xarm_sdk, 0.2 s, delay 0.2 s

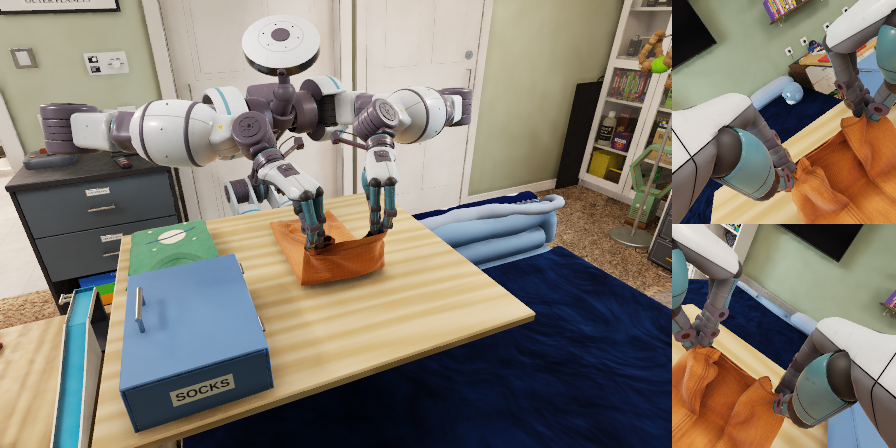R 812 -252 993, 29 7 -96, 96 2 29, 0, tips 21 48 153, 25 64 155, 6 61 155. L 835 -110 991, 23 -18 -96, -89 36 -28, 0, tips 20 -49 154, 29 -65 155, 6 -62 153. Base. Camera 1467 -595 1407, -76 46 -46, 53 85 -2
right.set_servo_cartesian([812.1, -251.9, 993.2, 163.2, -3.7, 92.3])
right.set_gripper_position(0)
right.move_thumb(21.1, 47.7, 153.0)
right.move_index(25.4, 64.5, 154.8)
right.move_middle(6.0, 60.7, 154.6)
left.set_servo_cartesian([835.1, -109.8, 991.1, -163.9, -4.3, -113.4])
left.set_gripper_position(0)
left.move_thumb(19.6, -48.9, 153.5)
left.move_index(28.8, -64.6, 155.5)
left.move_middle(6.1, -61.9, 152.6)
base.move(0.0, 0.0, 0.0)

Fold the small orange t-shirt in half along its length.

right.set_servo_cartesian([787.4, -250.0, 997.2, 161.4, -3.7, 91.9])
right.move_thumb(25.2, 75.4, 141.9)
right.move_index(28.8, 44.3, 146.1)
right.move_middle(6.6, 50.9, 149.7)
left.set_servo_cartesian([812.4, -107.0, 993.9, -162.4, -4.4, -113.1])
left.move_thumb(24.7, -79.9, 140.4)
left.move_index(28.9, -42.1, 145.3)
left.move_middle(6.6, -55.8, 149.6)
